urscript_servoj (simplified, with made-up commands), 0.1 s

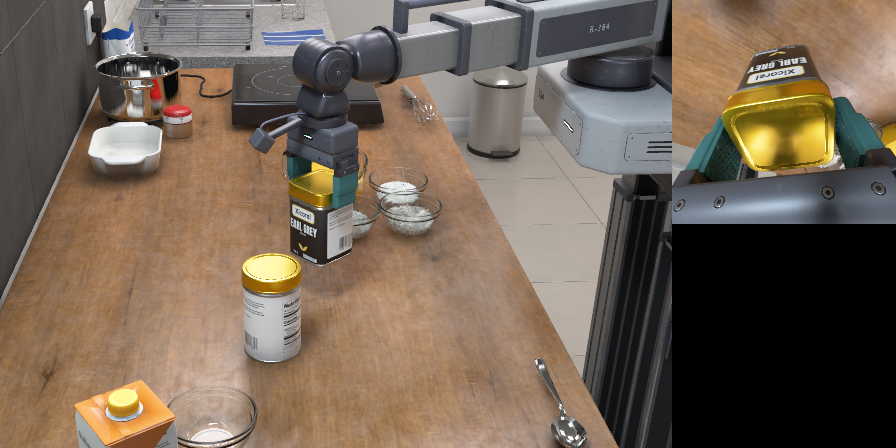R joints -28 95 95 0 -90 -11, 568 280 179, 0 0 -100, 64 -77 0, 81. Torso joints 792. Camera 665 1523 738, -9 -89 -44, -100 9 2
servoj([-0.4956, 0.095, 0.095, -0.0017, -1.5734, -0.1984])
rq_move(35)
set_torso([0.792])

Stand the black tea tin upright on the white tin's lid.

rq_move(63)
set_torso([0.820])
